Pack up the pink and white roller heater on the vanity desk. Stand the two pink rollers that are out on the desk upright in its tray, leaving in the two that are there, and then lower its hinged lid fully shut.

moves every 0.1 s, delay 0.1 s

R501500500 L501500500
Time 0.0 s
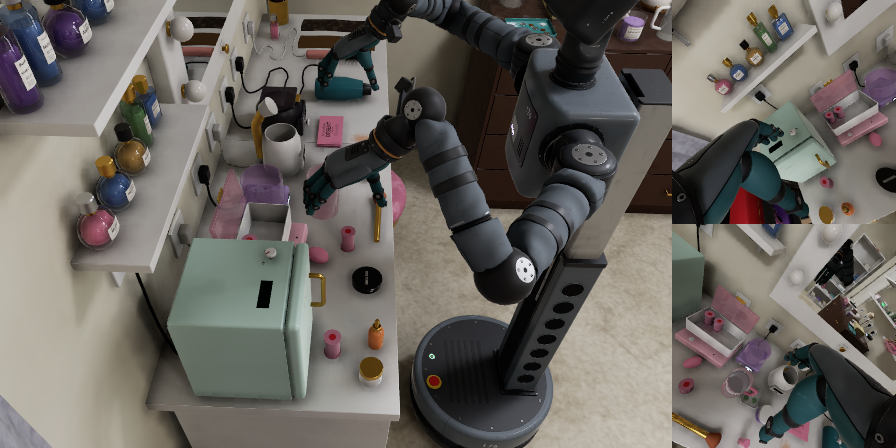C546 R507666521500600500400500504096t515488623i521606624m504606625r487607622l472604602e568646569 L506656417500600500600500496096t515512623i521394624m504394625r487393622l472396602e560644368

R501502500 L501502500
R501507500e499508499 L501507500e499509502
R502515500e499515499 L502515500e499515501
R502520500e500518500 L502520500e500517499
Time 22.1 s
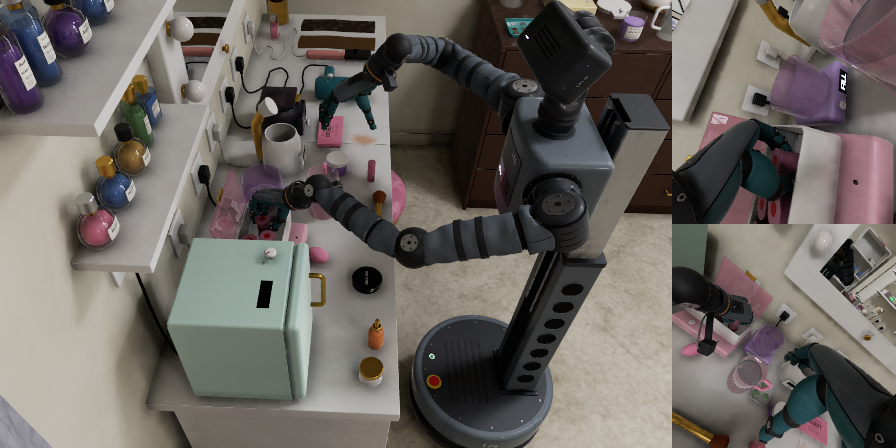C546 R507693521500600500400500504096t515488623i521606624m504606625r487607622l472604602e568673569 L456739480459589481566514426031t515476624i524431625m507431625r490457556l478458551e540696425

Li499498500
Lt500501500i500498500m500498500
Lt500502500i500498500m500497500
Lt500505500i500495500m500495500r500501501l500501501
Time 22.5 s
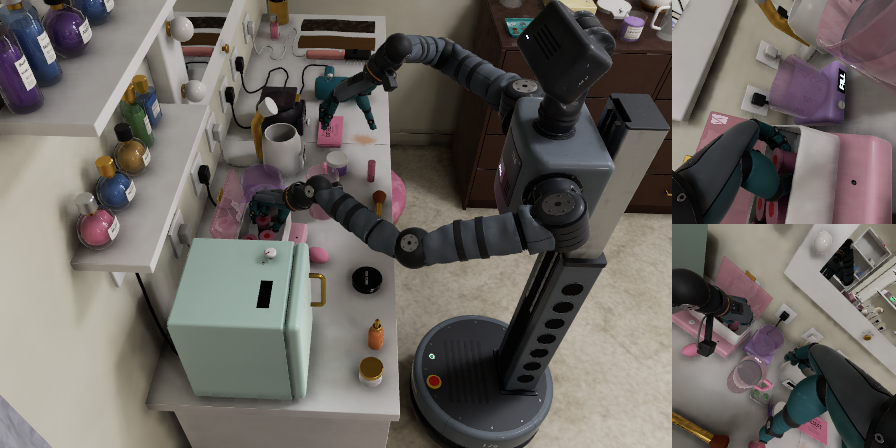C546 R507693521500600500400500504096t515488623i521606624m504606625r487607622l472604602e568673569 L456739480459589481566514426035t515478625i524428626m507429625r490457556l478458551e540697425

Li500496500m500495500r500500503
Lr500502506l501502505
Lr500501503l501501504
Lr501502504l501502504
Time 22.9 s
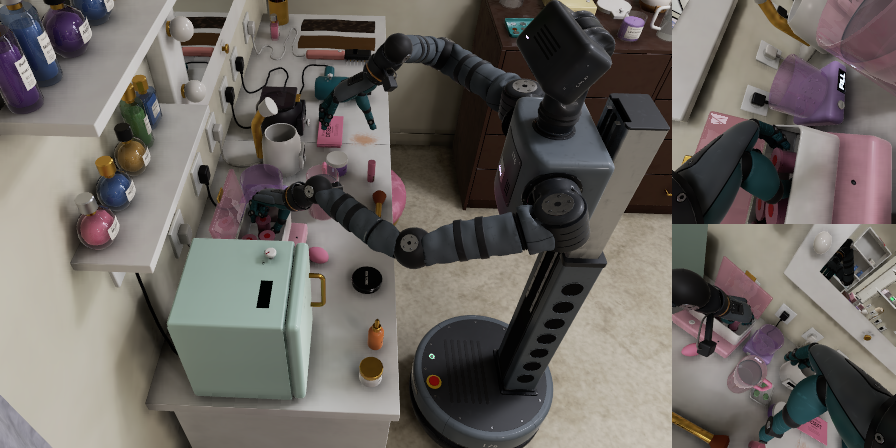C546 R507693521500600500400500504096t515488623i521606624m504606625r487607622l472604602e568673569 L456739480459589481566514426044t515483625i524424626m507424625r490459560l478460554e540697425

Lr500502503l500500504
hold
Lr500500502
Ll501500501
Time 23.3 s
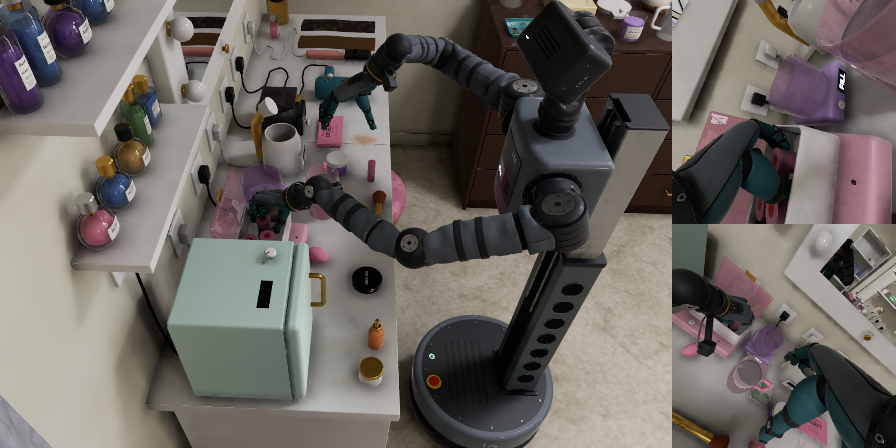C546 R507693521500600500400500504096t515488623i521606624m504606625r487607622l472604602e568673569 L456739480459589481566514426044t515483625i524424626m507424625r490461564l478461559e540697425

Lr500499501
Lr500499501
hold
Lr500500501
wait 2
L503489499e497492499
L503478499t500502500i500497500m500497500
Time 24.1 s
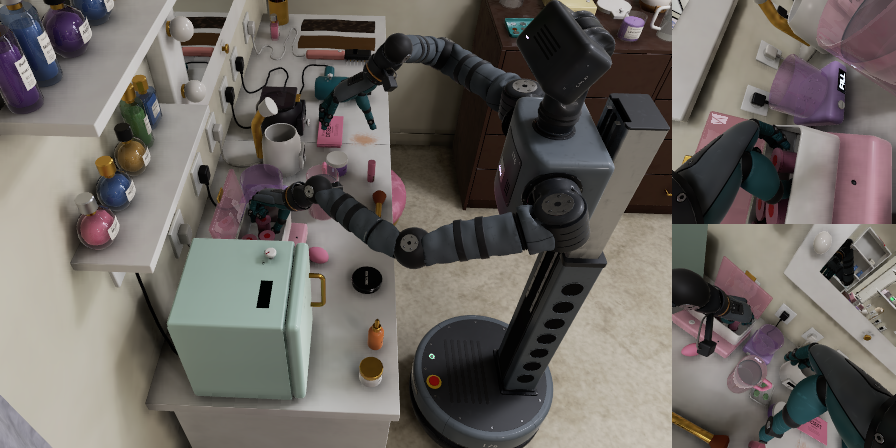C546 R507693521500600500400500504096t515488623i521606624m504606625r487607622l472604602e568673569 L456739480459589481566514426044t515483625i524424626m507424625r490460566l479461559e540697425

L501470498t500503500
L501467497501499500500
L500461494502497500500
L497455490504495500500
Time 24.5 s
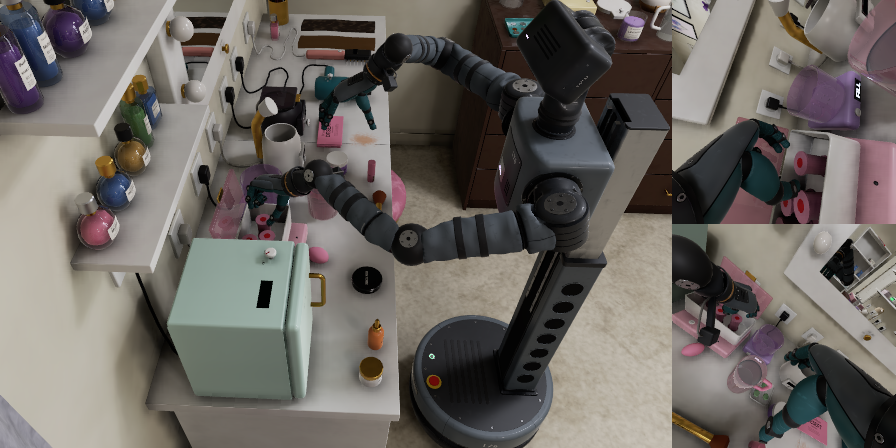C546 R507693521500600500400500504096t515488623i521606624m504606625r487607622l472604602e568673569 L456725480459589481566515427050t515485624i524421626m507421625r490460566l479461559e538691423

L493453481505494500500
L489455473506493501500
L485460467508491501500
L483466465509489500500
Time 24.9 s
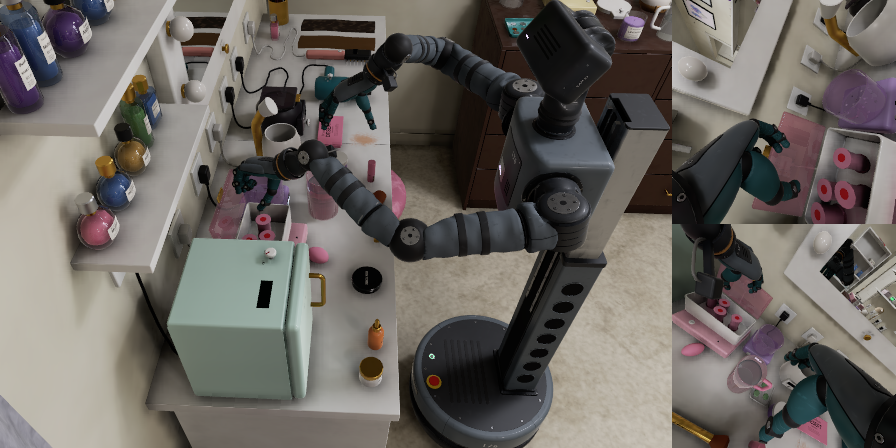C546 R507693521500600500400500504096t515488623i521606624m504606625r487607622l472604602e568673569 L452706471460590485573521435050t515486624i524421626m507421625r490460566l479461559e536683419

L482477468510488501500
L484487474511487502500
L486498481511486501500
L487505487512485501500
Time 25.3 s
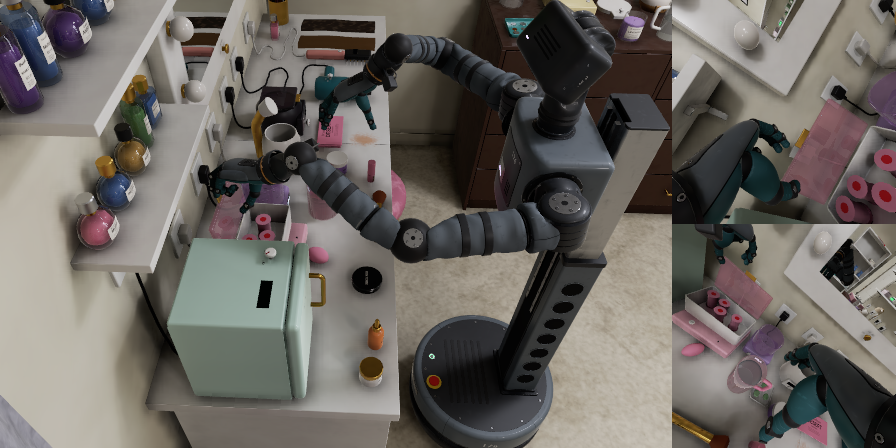C546 R507693521500600500400500504096t515488623i521606624m504606625r487607622l472604602e568673569 L444697459461592492583531454050t515486624i524421626m507421625r490460566l479461559e536679415

L489511491512485502500
L491514493511486502500
L493518495510488501500
L495521497509490501500
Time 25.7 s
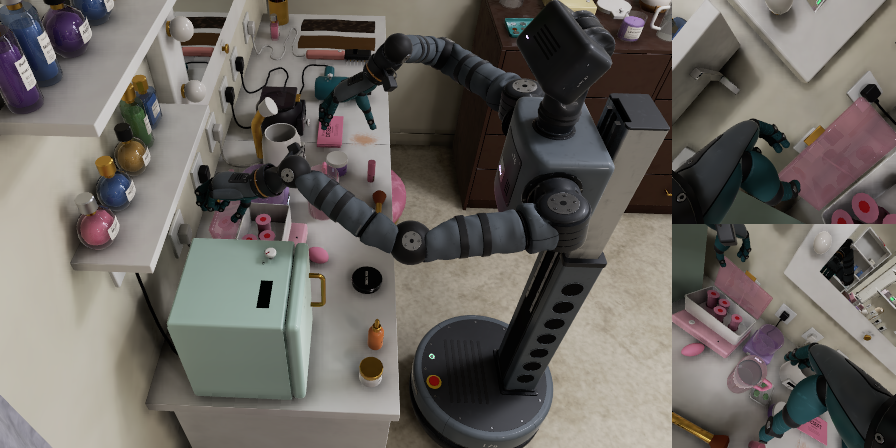C546 R507693521500600500400500504096t515488623i521606624m504606625r487607622l472604602e569673570 L439702455461592500590539480050t515486624i524421626m507421625r490460566l479461559e536682416

L498520499506492501500
L500516500504495501500
L502509500
hold
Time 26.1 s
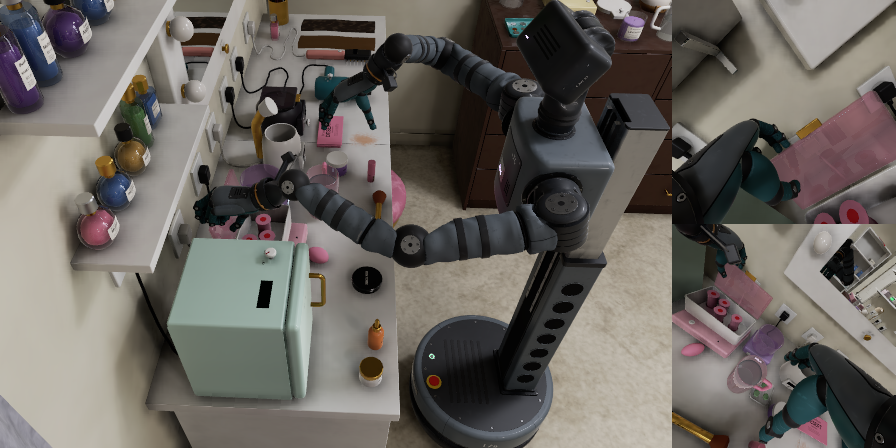C546 R507693521500600500400500504096t515488623i521606624m504606625r487607622l472604602e569673570 L437711456460591504591541492050t515486624i524421626m507421625r490460566l479461559e537687418

hold
L509498498e500500493
L517497497
L522497496
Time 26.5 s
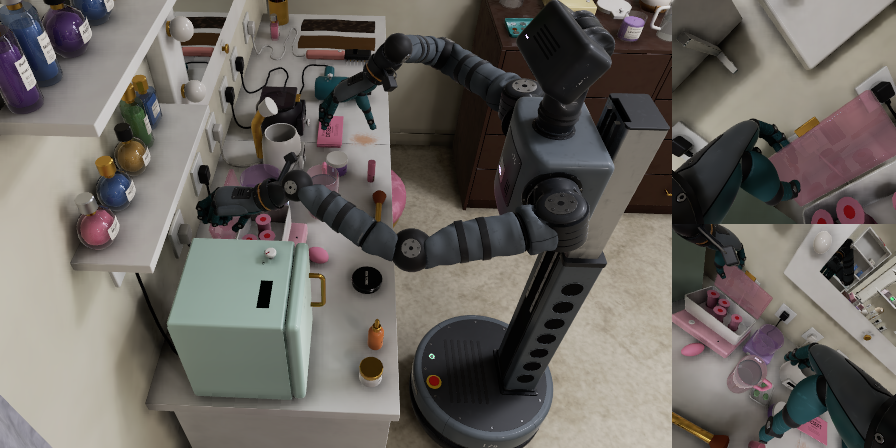C546 R507693521500600500400500504096t515488623i521606624m504606625r487607622l472604602e569673570 L439710456459591503591541492050t515486624i524421626m507421625r490460566l479461559e537688417

L524497496
L529499496
L534501496
L535506496
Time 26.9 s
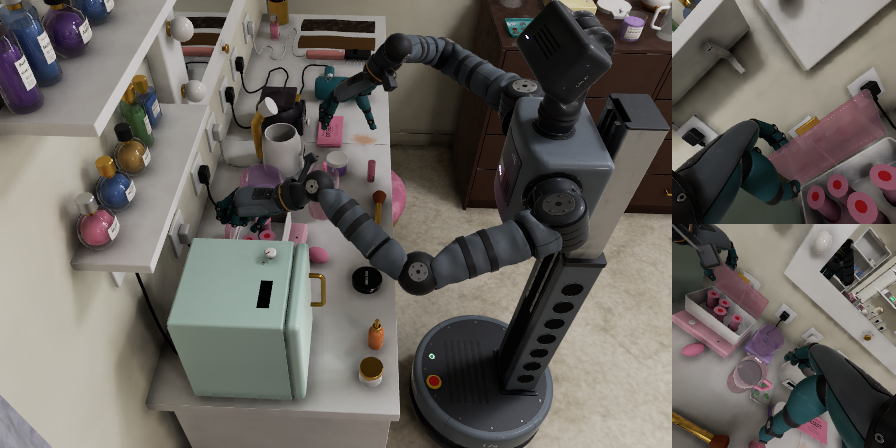C546 R507693521500600500400500504096t515488623i521606624m504606625r487607622l472604602e569673570 L449709455459591503591541492050t515486624i524421626m507421625r490460566l479461559e540693407

L534511496
L531516496e511513483
L528520496e511512485
L525524497
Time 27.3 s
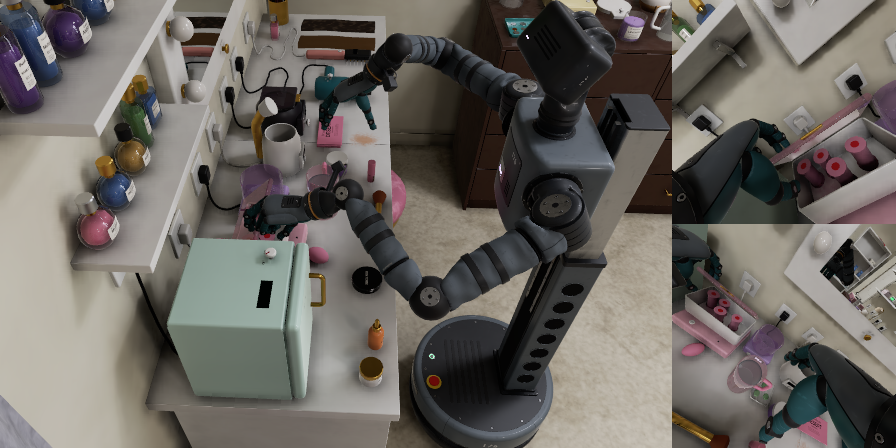C546 R508693521500600500400500504096t515488623i521606624m504606625r487607622l472604602e568673569 L465715453459591504591541492050t515486624i524421626m507421625r490460566l479461559e546700398

L521526497
L515523498
L510518498
L506513499
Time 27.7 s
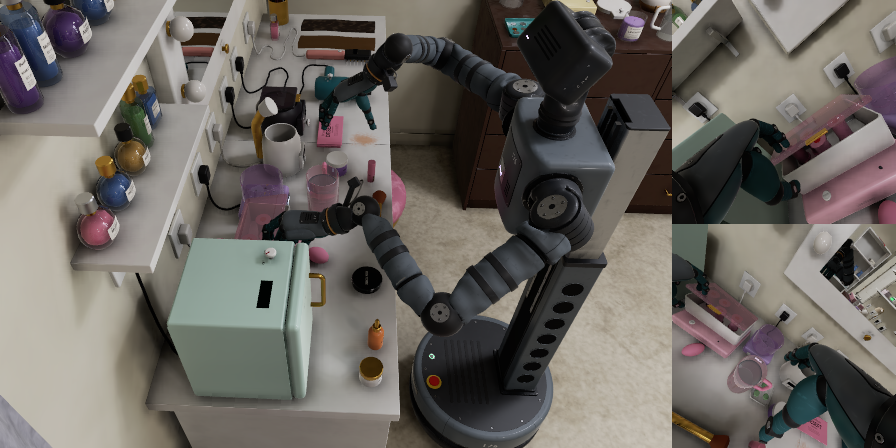C546 R507693521500600500400500504096t515488623i521606624m504606625r487607622l472604602e568673569 L472725453459591504591541492050t515486624i524421626m507421625r490460566l479461559e551706394

L504511499
L503510499
L502508499
L502505499
